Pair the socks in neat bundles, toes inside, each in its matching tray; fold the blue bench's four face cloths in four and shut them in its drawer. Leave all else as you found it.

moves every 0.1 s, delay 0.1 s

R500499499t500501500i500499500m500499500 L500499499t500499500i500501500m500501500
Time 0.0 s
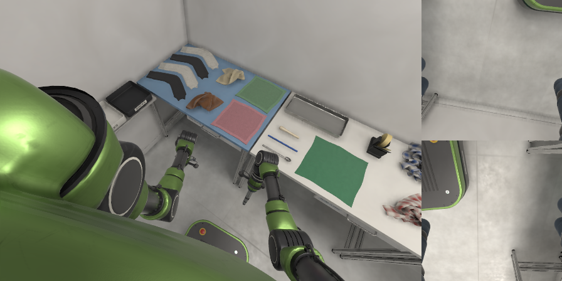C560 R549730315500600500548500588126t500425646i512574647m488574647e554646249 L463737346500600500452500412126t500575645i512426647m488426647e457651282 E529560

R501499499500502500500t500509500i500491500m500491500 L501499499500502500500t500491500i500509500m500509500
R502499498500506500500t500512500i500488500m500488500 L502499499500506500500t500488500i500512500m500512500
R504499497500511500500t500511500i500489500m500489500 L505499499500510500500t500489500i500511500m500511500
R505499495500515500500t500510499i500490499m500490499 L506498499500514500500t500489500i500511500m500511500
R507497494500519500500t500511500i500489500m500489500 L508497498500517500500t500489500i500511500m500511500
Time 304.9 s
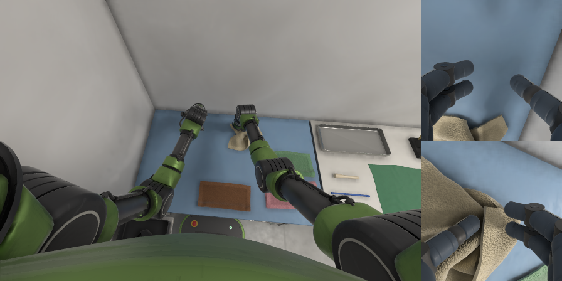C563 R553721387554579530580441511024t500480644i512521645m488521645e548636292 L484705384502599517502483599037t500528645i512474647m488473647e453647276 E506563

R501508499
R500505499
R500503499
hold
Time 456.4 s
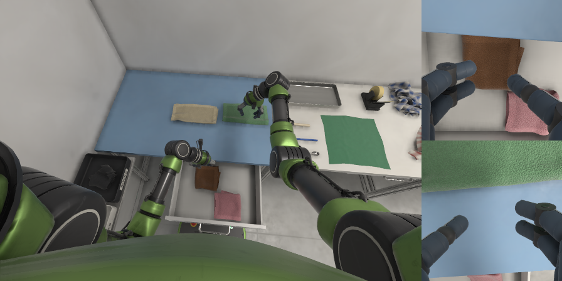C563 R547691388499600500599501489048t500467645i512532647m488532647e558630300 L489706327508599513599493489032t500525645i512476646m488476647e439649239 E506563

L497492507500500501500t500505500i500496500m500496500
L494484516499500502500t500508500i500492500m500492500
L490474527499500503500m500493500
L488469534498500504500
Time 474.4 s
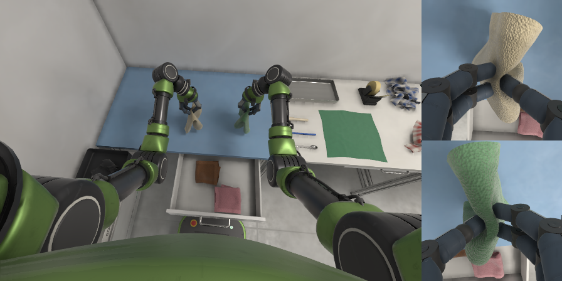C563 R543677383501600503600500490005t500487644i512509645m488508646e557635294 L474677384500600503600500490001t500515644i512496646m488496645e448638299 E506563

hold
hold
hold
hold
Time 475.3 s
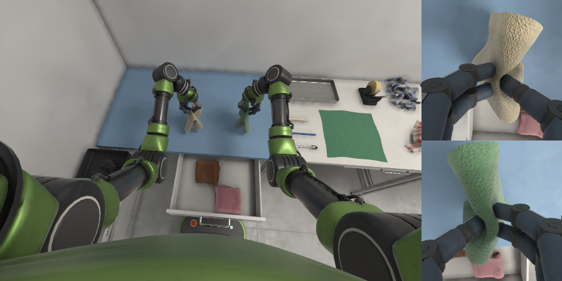C563 R543677383501600503600500490005t500487644i512509645m488508646e557634294 L474677384500600503600500490001t500515644i512496646m488496645e448638299 E506563

R500499499
R498499496 L496499499
R494499488501500500500 L485499499501500500500
R487499476502500500500 L473499499502500500500
R480499464503500500500 L464499498503500500500
R474499455504500500500 L461498498503500499500
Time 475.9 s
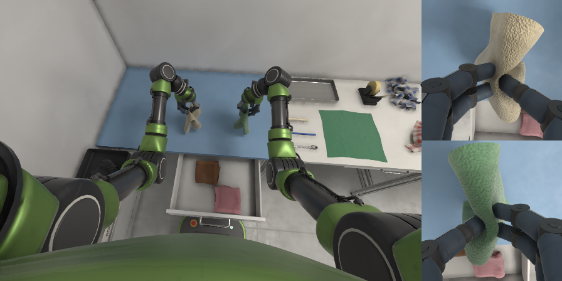C563 R542677380501600504600500490005t500487644i512509645m488508646e556636291 L470677384500600504600500490001t500515644i512496646m488496645e447639298 E506563

R470500449505500500500 L462498498504500499500
R467500445505500500500 L464498499
R466500444505500500500 L466499499503500500500
R465500445505500500500 L468499499503500501500
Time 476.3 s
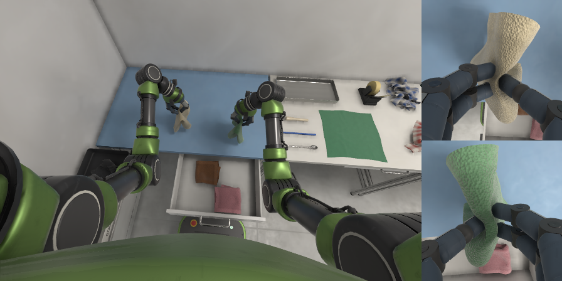C563 R533677365501600509600500490005t500487644i512509645m488508646e553644275 L458677384501600508600500490001t500515644i512496646m488497645e443640297 E506563

R464500447505500500500 L470499499503500501500
R463501448505500500500 L473499498503500500500
R463501449505500500500 L476499498503500500500
R463501450504500500500 L479499498503500500500
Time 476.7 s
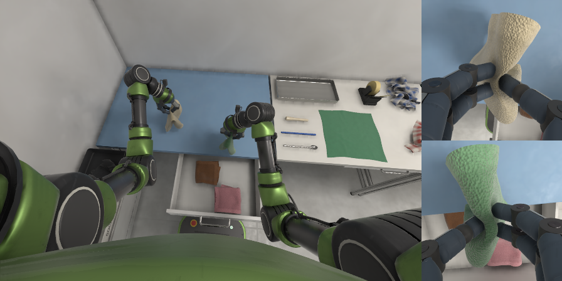C563 R521677348502599515600500490005t500487644i512509645m488508646e551649257 L448677384501599511600500490001t500515644i512496646m488497645e439640296 E506563

R463500451505500500500 L483499499504500500500
R462501452505499500500 L487499499
R462501453505499500500 L491499499
R461502455 L493498498
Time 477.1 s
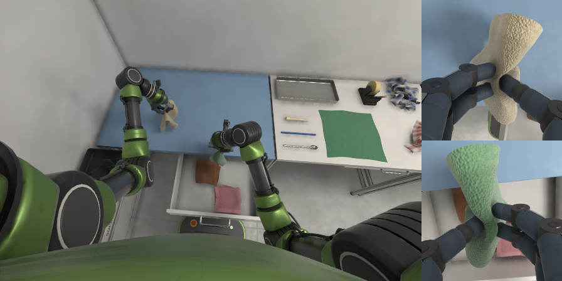C563 R508678333503598521599499490005t500487644i512509645m488508646e554651243 L441677384501599515600500490001t500515644i512496646m488497645e437641295 E506563

R459506456500500501500 L494498498501500500500
R457511457498500501500 L494499498
R455518458496500501500 L495499498
R455524459495500501500 L495499498
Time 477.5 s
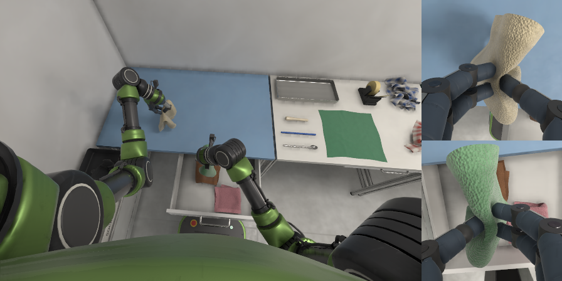C563 R495680319503597523600500490005t500487644i512509645m488508646e558650236 L439677384501599516600500490001t500515644i512496646m488497645e436641294 E506563

R456530461495500501500 L495499498
R459535464495500501500 L496499498
R464539468494500502500 L496499499
R471543472493500502500 L497499499
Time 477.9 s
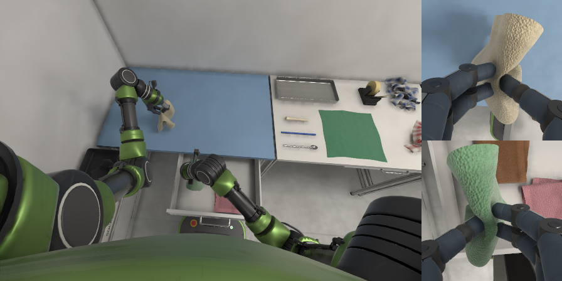C563 R480689306503598517600499490005t500487644i512509645m488508646e559650237 L437677384501599516600500490001t500515644i512496646m488497645e436641294 E506563

R477550475491500502500 L497499499
R481553480490499502500 L498499498
R479546487491500502500
R476534494493500501500 L499499498
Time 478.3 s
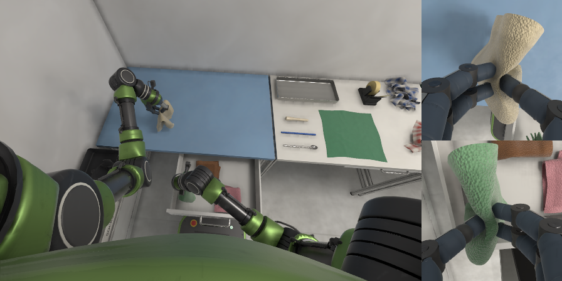C563 R471704298501600508600499490005t500487644i512509645m488508646e557651239 L436677384501599516600500490001t500515644i512496646m488497645e436641294 E506563

R473521498495500501500
R475512500496500501500
R483505500 L500499499
hold
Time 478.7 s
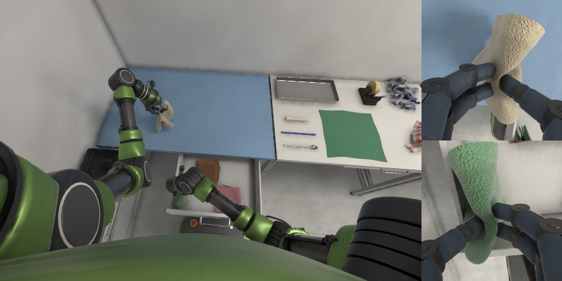C563 R463714296501600501600500490005t500487644i512508645m488508646e551651244 L436677384501599516600500490001t500515644i512496646m488497645e436641294 E506563

hold
hold
hold
hold
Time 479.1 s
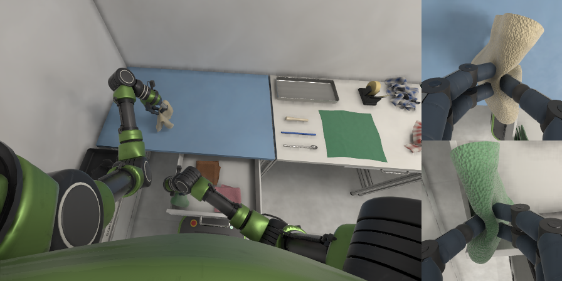C563 R461714296500600500600500490005t500487644i512508645m488508646e549650245 L435677384501599516600500490001t500515644i512496646m488497645e435641294 E506563

hold
L501498499
hold
hold
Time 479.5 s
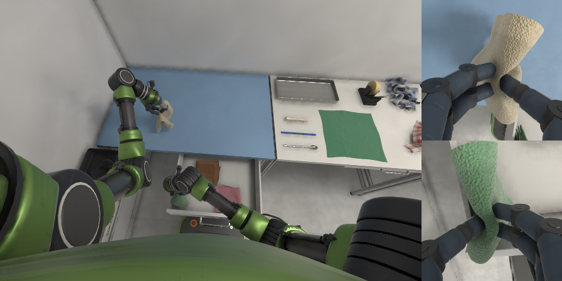C563 R461714296500600500600500490005t500487644i512508645m488508646e549650245 L435677384501599516600500490001t500515644i512496646m488497645e436641294 E506563

hold
hold
hold
hold
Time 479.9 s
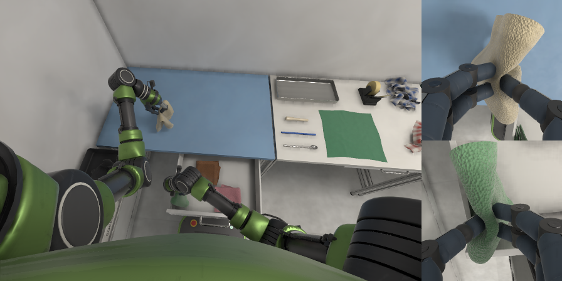C563 R461714296500600500600500490005t500487644i512508645m488508646e549650245 L436677384501599516600500490001t500515644i512496646m488497645e435641294 E506563

hold
hold
hold
hold
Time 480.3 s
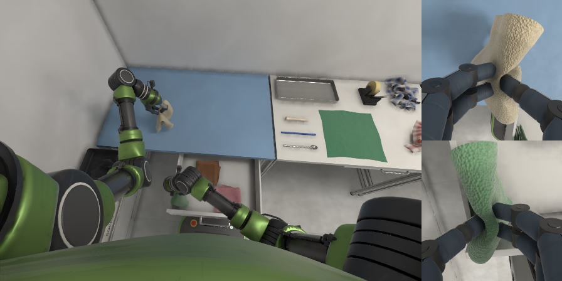C563 R461714296500600500600500490005t500487644i512508645m488508646e549650245 L436677384501599516600500490001t500515644i512496646m488497645e436641294 E506563

hold
hold
R502501499501500508500
R503502499502500516500
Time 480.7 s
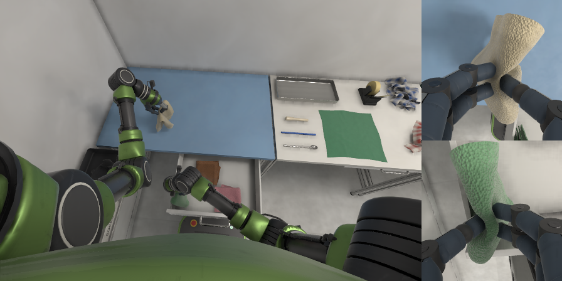C563 R461714296500600500600500490005t500487644i512508645m488508646e549650245 L436677384501599516600500490001t500515644i512496646m488497645e436641294 E506563

R505503499502500522500
R505503500502500524500
R506505500503500525500
R507508500503500524500i500478489
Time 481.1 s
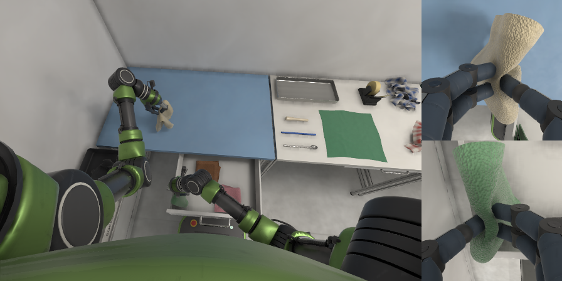C563 R461715296480598501598520491005t500486645i512508645m488508645e556651240 L436677384501599516600500490001t500515644i512496646m488497645e435641294 E506563

R512513500503501520500
R516517499502501515500
R520521498501501510500
R522521497
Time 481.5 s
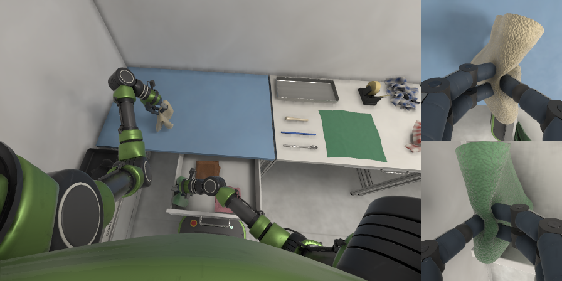C563 R464719296458591504590542492004t500486645i512507645m488507645e562650234 L435677384501599516600500490001t500515644i512496646m488497645e435641294 E506563

R524522497501500504500
R525521496
R527522496500500502500
R529522496500500502500 L501499498
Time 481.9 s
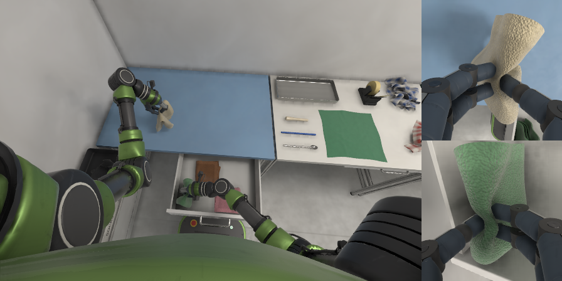C563 R471726296453588505588547492004t500486645i512507645m488507645e563650231 L435677384501599516600500490001t500515644i512496646m488497645e435641294 E506563

R533524496
R535525496501500502500
R536525496
R535524496
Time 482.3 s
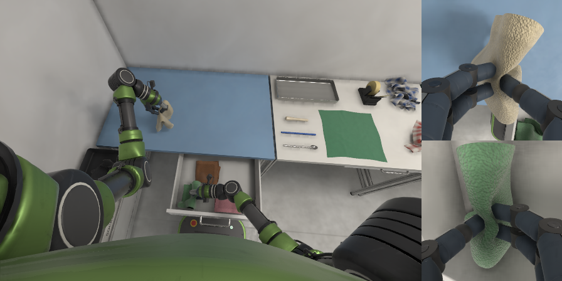C563 R481734295452587505587549492004t500486645i512507645m488507645e563649228 L436677383501599516600500490001t500515644i512496646m488497645e435641294 E506563

R529519496500500501500
R523515497
R517511497
R512507498
